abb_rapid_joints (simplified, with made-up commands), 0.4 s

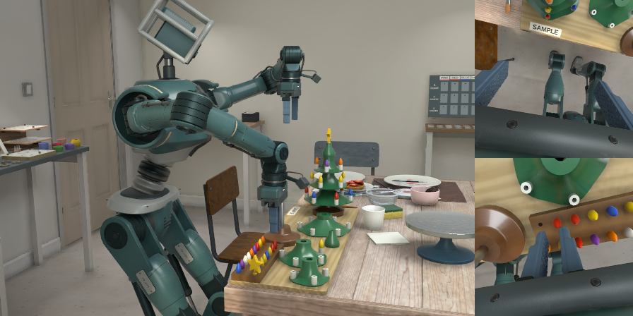R joints 101 42 -121 110 -90 65 -115, 421 -186 87, 1 0 -100, 1 -100 0, 16. L joints 111 55 -82 115 113 -107 65, 369 219 345, 0 -1 -100, 1 -100 1, 110. Torso joints 371. Base. Camera 787 -1558 535, -32 93 -18, 95 32 -2
T_ROB_R: MoveAbsJ [101.3,42.2,-121.5,109.9,-90.3,64.6,-115.1], v10, fine, tool0;
T_ROB_R: g_MoveTo 15.7;
T_ROB_L: MoveAbsJ [110.6,54.6,-81.7,115.0,112.7,-106.8,65.3], v10, fine, tool0;
T_ROB_L: g_MoveTo 110.0;
Set_torso [370.8];
Set_base [0.0,0.0,0.0];

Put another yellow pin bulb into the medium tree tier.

T_ROB_R: MoveAbsJ [102.0,44.9,-125.1,118.1,-95.1,62.6,-108.8], v150, fine, tool0;
T_ROB_L: MoveAbsJ [110.9,54.4,-81.5,114.7,113.0,-107.2,65.3], v10, fine, tool0;
Set_torso [367.7];
